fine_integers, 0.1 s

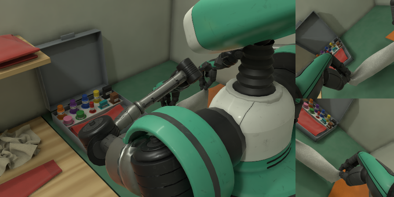R 420 -359 167, 0 2 -100, 100 9 0, 0, tips 20 43 123, 26 56 127, 5 47 123, -10 43 56, -22 42 51. L 419 -152 167, 0 -1 -100, -100 4 0, 0, tips 17 -37 123, 24 -49 125, 5 -45 123, -10 -43 56, -22 -42 51. Base. Camera -194 457 789, 63 -53 -56, -64 -77 0
42026,-35918,16708,-21069,-23159,-190,0,1981,4346,12272,2582,5584,12706,485,4693,12258,-998,4266,5607,-2171,4155,5118,41892,-15222,16687,21733,-22534,85,0,1698,-3657,12335,2395,-4915,12535,540,-4507,12275,-991,-4263,5585,-2200,-4185,5064,0,0,0

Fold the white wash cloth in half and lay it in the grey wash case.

42024,-35920,16713,-21072,-23157,-190,0,1991,7094,10828,1849,3289,11683,502,3708,11635,-1011,4294,5594,-2098,4069,5184,41889,-15218,16691,21731,-22536,86,0,1977,-6792,10825,1768,-3041,11646,470,-3465,11597,-1001,-4281,5573,-2164,-4188,5052,5,-2,0
